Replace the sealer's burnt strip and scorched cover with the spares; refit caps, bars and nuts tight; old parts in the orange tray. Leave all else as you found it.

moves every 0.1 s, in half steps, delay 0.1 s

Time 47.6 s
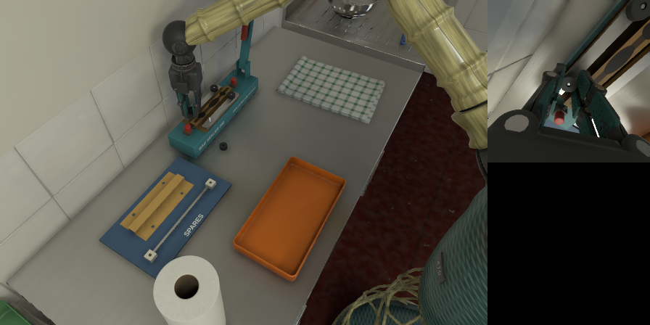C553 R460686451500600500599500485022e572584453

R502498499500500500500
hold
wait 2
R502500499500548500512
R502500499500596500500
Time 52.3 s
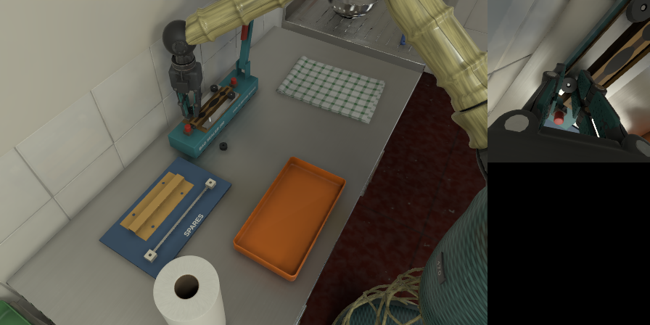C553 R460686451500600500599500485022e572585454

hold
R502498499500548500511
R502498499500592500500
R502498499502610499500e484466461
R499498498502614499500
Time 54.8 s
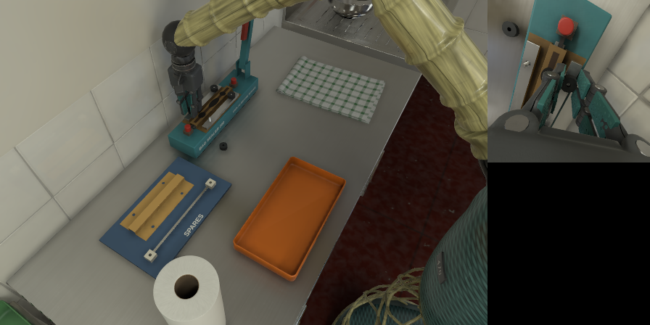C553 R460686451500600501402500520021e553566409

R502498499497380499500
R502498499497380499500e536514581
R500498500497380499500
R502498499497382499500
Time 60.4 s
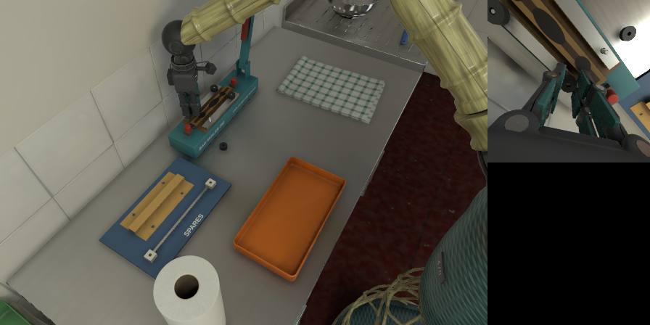C553 R460686451500600501507501400021e565572436

R500498500498384501500
R500496500497384499500
R500494500497386499500e523538551
R500492500497390499500
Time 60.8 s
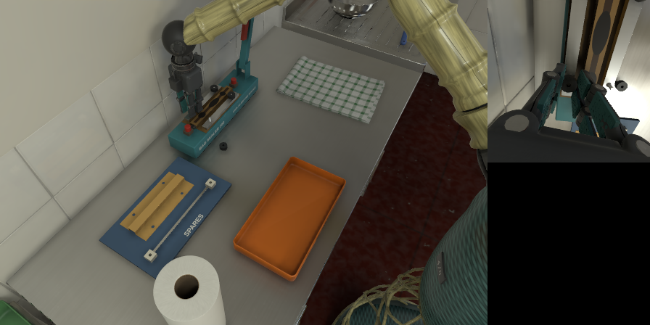C553 R460686451500600501581500441021e569579447

R502498499498418501500
R502500499500464500500
R502500499500492500500
hold
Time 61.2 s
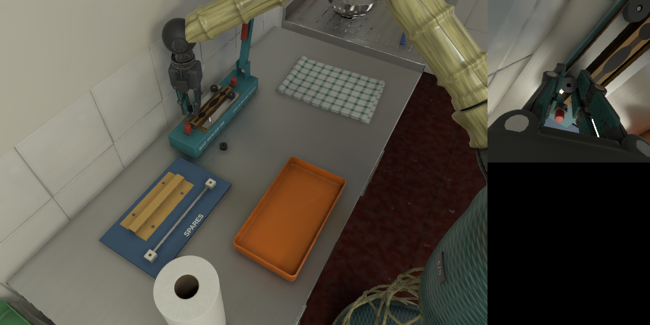C553 R460685452500600500599500484021e572584454

hold
R500490500500512500500
R502474499500532500500
R515466494502556499500
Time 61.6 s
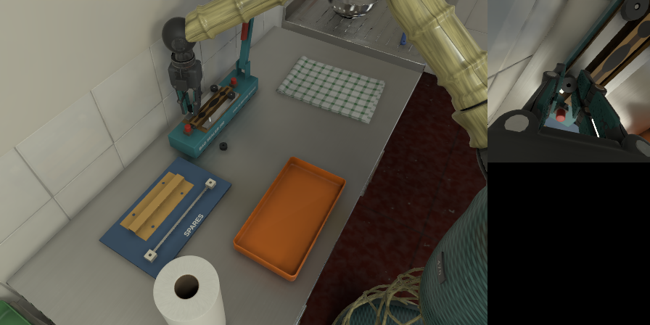C553 R460684452500600499598500478021e572584454

R533470485502580499500e523450475
R557482474502592499500e537440476
R577490469502594499500
R588496467500594500500
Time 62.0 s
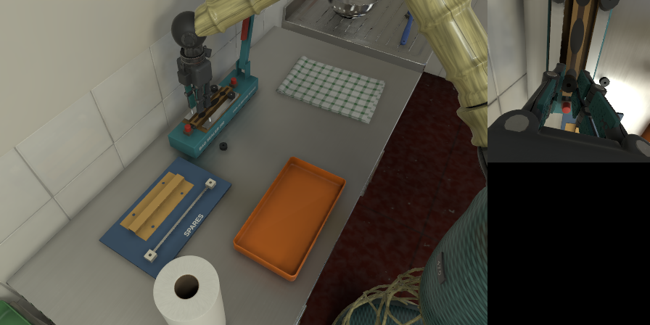C553 R469679448499600500569501427021e577574449

R591500465499594498500
R580510467499594498500
R562524475499594498500
R539544484501594497500e480470442
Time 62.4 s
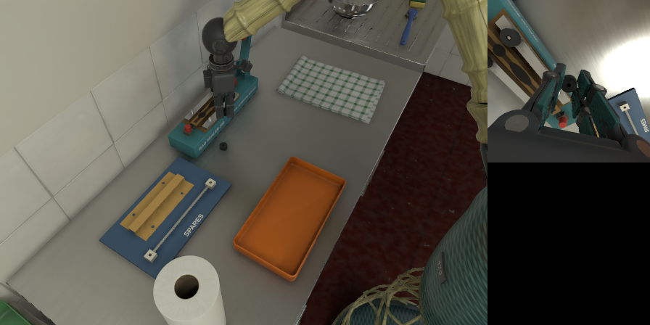C553 R487681442499600500505500400021e586558439

R517564493501590497500e453492447
R503574498500568500500
R500576500500540500500
R502562499500518500500
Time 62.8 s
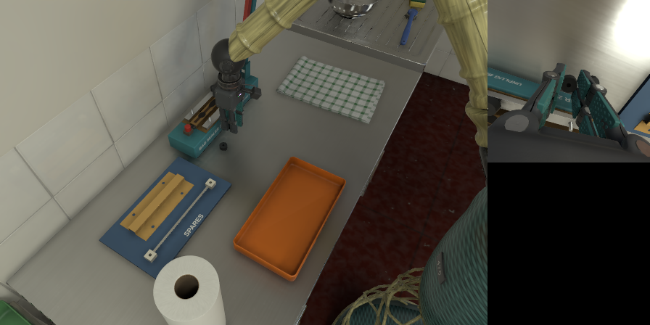C553 R491695440500600500450500413021e579555428

R502546499
R501526497
R501510497500500500500
hold
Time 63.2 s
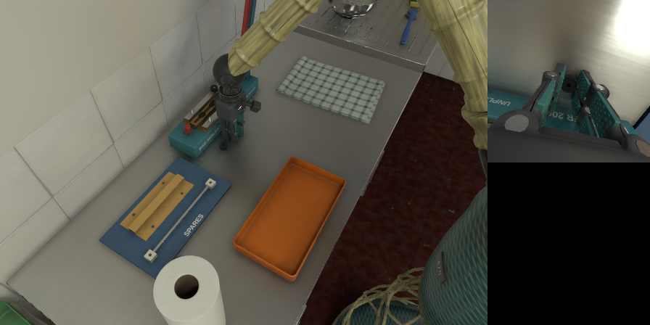C553 R491704440500600500446500416021e572559428

hold
R500500500
hold
R500498500500500500512
hold
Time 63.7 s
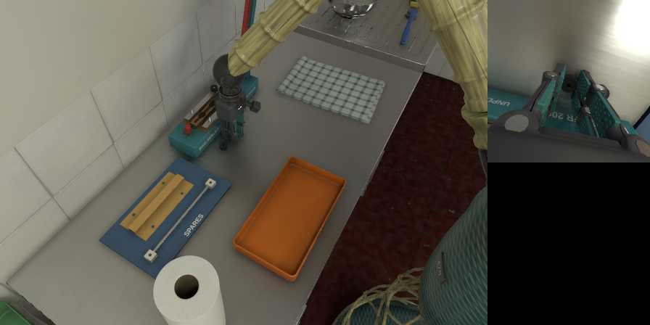C553 R491704440500600500446500416021e572559428

hold
hold
R499494498
R499474498500504500500
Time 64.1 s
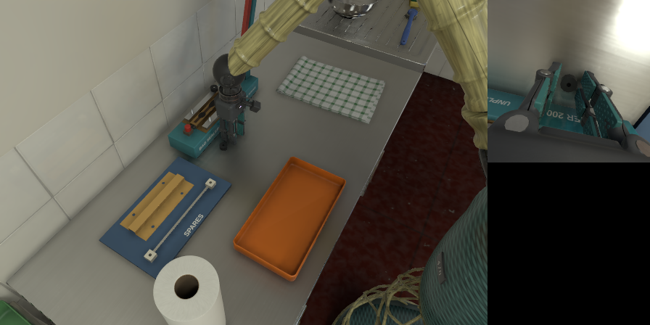C553 R491703440500600500446500416034e572559428

R499448498501518502500
R502420499501554502500
R501408502502588499500e516446428
R492420514501604497500e500460424
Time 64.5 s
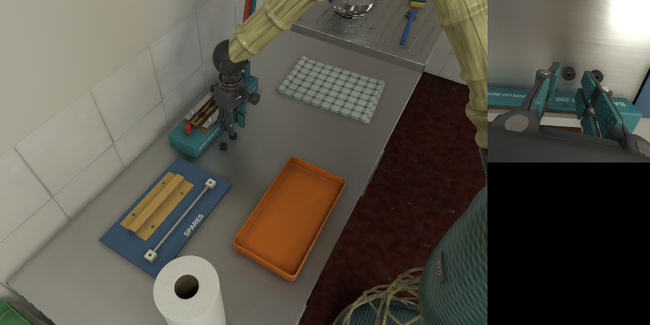C553 R491688441499600500418500442034e577550418

R485446534499604498500
R476472562500604500500
R470488583502604499500
R464496593502604499500
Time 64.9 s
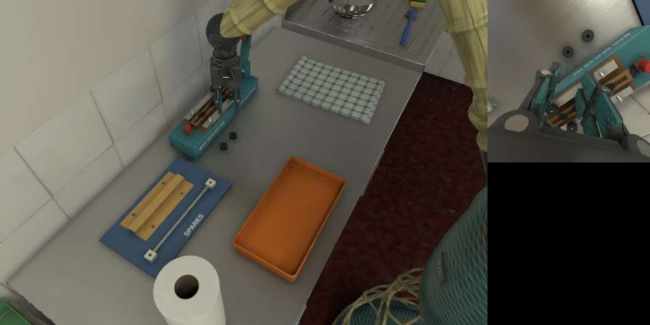C553 R487680450500600500400500508034e573548408

R462500594500602500500e436548493
R466502589500602500500e440550496
R473502576502598499500e443548489
R478500554503576501500
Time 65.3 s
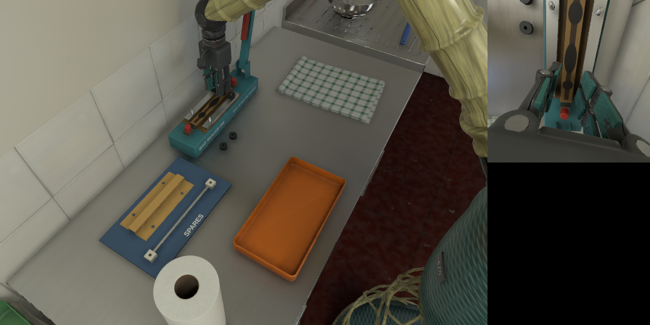C553 R480680470500600499434501575034e559558405

R484498537503554501500
R495498519503528501500
hold
R502500499
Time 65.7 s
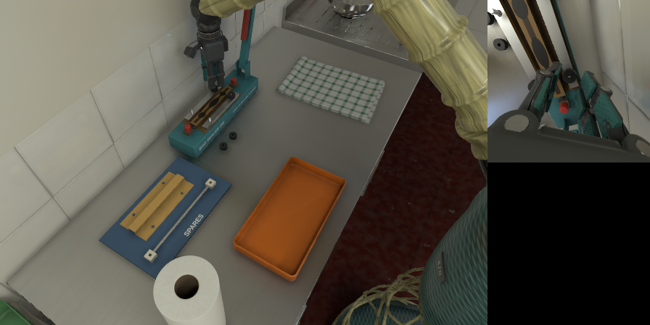C553 R477680477500600500463500593034e552564404

hold
hold
R500502500
R502514499
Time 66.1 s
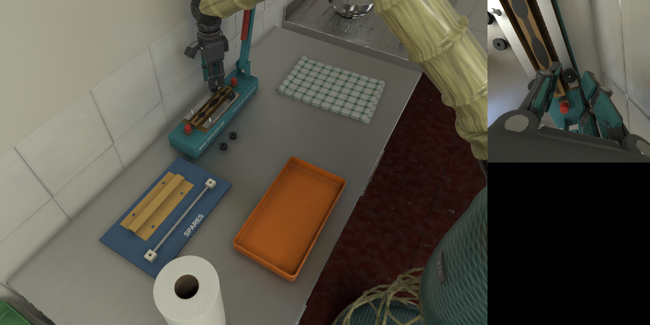C553 R477680477500600500463500593034e552564404

R501526497
R499530498
R500528500500500500481
R502516499
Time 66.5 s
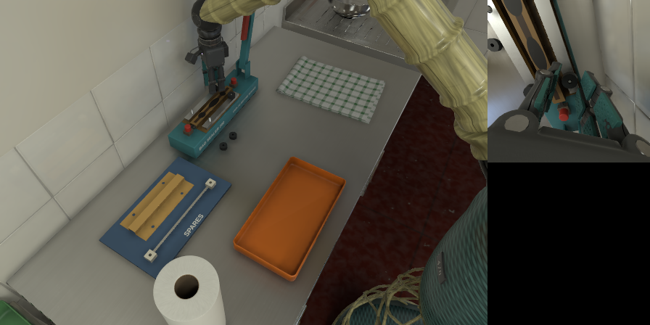C553 R477685477500600500463500593034e550566404

hold
hold
R500500496500492500500
R500500496500454500500
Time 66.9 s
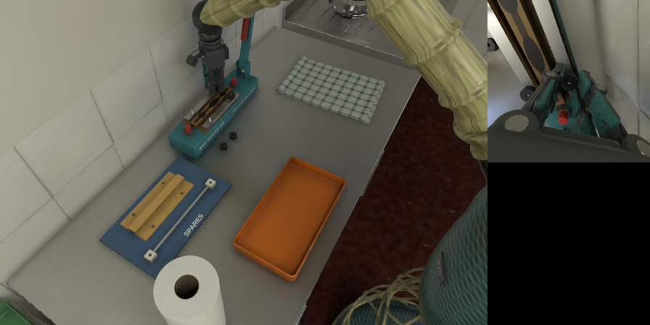C553 R477687477500600500462500593023e550567405

R501500497499412498500
R503500498497390499500
R503500498497386499500
R505500497497388499500e550494573
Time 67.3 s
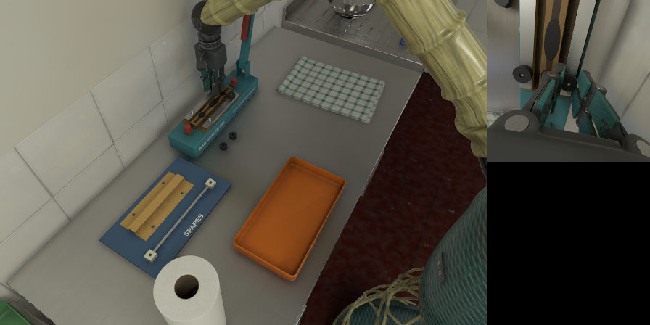C553 R476687477500600501410499543022e557565416

R504500495497386499500
R505500497497386499500
R505500497497386499500
R505500497496388498500
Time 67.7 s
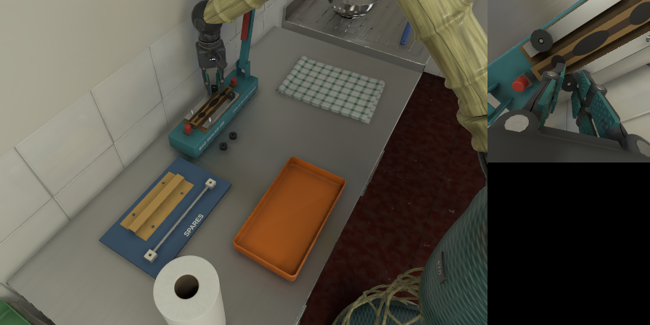C553 R476687477499600501404500471022e564564426

R505500497496388498500e543522570
R505500497497388499500
R507500496497388499500
R508500498497386499500
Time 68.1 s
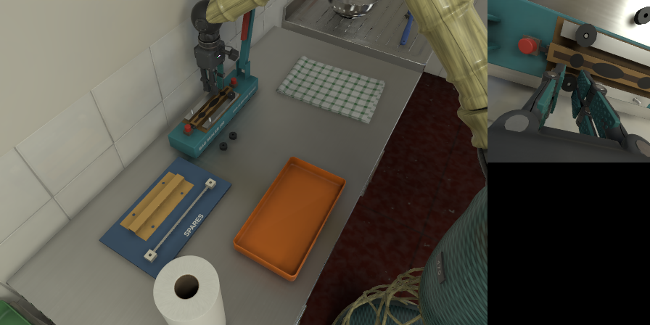C553 R476687477500600501466500406022e575569443

R506500499497386499500e540534565
R506500499499386498500
R506500499499388498500
R506500499497388499500
